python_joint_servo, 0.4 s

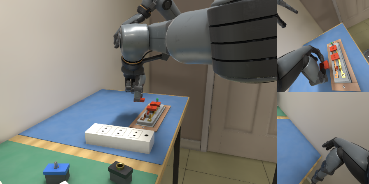R joints 24 60 -3 129 54 -97 41, 533 -288 228, 0 0 -100, 100 0 0, 96, tips 17 -13 122, 29 106 123, 6 107 125, -18 107 121. L joints 65 54 -68 119 81 -56 -7, 479 -10 70, 1 9 -100, -12 99 8, 11, tips 17 -27 108, 25 -64 109, 6 -45 63, -14 -42 57. Torso joints 587. Base. Camera 425 622 296, 8 -95 -30, -100 -8 -1
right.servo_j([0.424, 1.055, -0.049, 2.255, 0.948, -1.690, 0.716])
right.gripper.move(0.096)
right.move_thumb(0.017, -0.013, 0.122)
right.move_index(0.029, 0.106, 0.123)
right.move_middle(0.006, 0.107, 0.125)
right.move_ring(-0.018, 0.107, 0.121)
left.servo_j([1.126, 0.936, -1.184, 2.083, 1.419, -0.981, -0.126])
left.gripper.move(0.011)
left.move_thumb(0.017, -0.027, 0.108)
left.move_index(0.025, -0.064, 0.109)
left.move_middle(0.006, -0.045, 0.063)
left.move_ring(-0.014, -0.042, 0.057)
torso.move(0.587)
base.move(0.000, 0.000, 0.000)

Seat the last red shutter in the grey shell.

right.servo_j([0.423, 1.055, -0.049, 2.255, 0.947, -1.690, 0.716])
left.servo_j([1.104, 0.963, -1.208, 2.120, 1.515, -0.986, -0.354])
left.gripper.move(0.000)
left.move_thumb(0.017, -0.032, 0.105)
left.move_index(0.024, -0.056, 0.106)
left.move_middle(0.006, -0.045, 0.064)
left.move_ring(-0.013, -0.042, 0.057)
